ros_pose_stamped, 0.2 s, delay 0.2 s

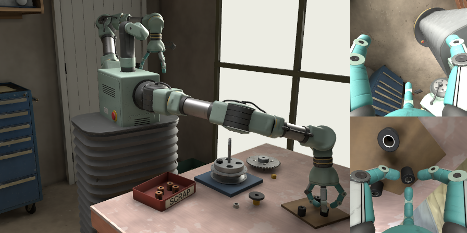R 394 -746 33, 1 -17 -99, 8 -98 17, 36, tips 0 -26 133, 22 13 132, -22 13 132. L 291 247 398, 0 0 -100, 0 -100 0, 142, tips 0 82 147, 71 -41 147, -71 -41 147. Base. Camera -576 -1396 636, 50 83 -26, 86 -51 0
right_pose: {position: {x: 0.3943, y: -0.7461, z: 0.0328}, orientation: {x: 0.996, y: 0.040, z: 0.002, w: 0.084}}
right_gripper: {position: 0.0359}
right_thumb: {thumb_x: 0.0000, thumb_y: -0.0262, thumb_z: 0.1326}
right_index: {index_x: 0.0224, index_y: 0.0131, index_z: 0.1323}
right_middle: {middle_x: -0.0222, middle_y: 0.0130, middle_z: 0.1321}
left_pose: {position: {x: 0.2906, y: 0.2474, z: 0.3982}, orientation: {x: 1.000, y: 0.000, z: -0.001, w: 0.000}}
left_gripper: {position: 0.1421}
left_thumb: {thumb_x: 0.0000, thumb_y: 0.0820, thumb_z: 0.1466}
left_index: {index_x: 0.0711, index_y: -0.0410, index_z: 0.1465}
left_middle: {middle_x: -0.0711, middle_y: -0.0410, middle_z: 0.1465}
base: {forward: 0.0000, left: 0.0000, turn_left: 0.000}

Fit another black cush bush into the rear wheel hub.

right_pose: {position: {x: 0.3945, y: -0.7460, z: 0.0294}, orientation: {x: 0.996, y: 0.040, z: 0.003, w: 0.084}}
right_gripper: {position: 0.0253}
right_thumb: {thumb_x: 0.0000, thumb_y: -0.0167, thumb_z: 0.1326}
right_index: {index_x: 0.0159, index_y: 0.0091, index_z: 0.1323}
right_middle: {middle_x: -0.0157, middle_y: 0.0090, middle_z: 0.1321}
left_pose: {position: {x: 0.2906, y: 0.2475, z: 0.3982}, orientation: {x: 1.000, y: 0.000, z: -0.001, w: 0.000}}
base: {forward: 0.0001, left: 0.0002, turn_left: 0.000}
